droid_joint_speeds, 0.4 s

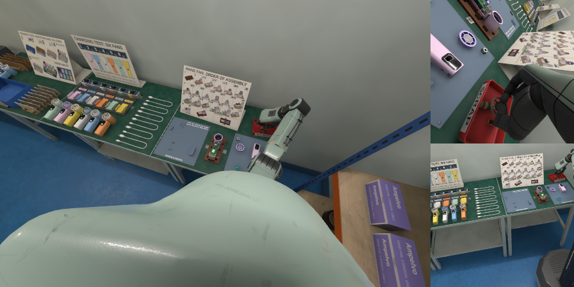R joints 17 37 62 32 -91 -108, 731 -89 880, 30 -15 -94, 4 99 -14, 0, tips 22 45 128, 25 66 130, 8 54 75, -14 51 67. Torso joints 686. Base. Head 19 60. Camera 94 21 1649, 47 16 -87, 32 -95 0

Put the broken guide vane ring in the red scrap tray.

[0.06, 0.10, -0.39, 0.00, 0.28, -0.25, 1.00, 0.000, 0.000, 0.000, 0.000, 0.000, 0.000, 0.000, 0.000, 0.000, 0.000, 0.000, 0.000, 0.000, 0.000, 0.000, 0.000, 0.00, 0.00]
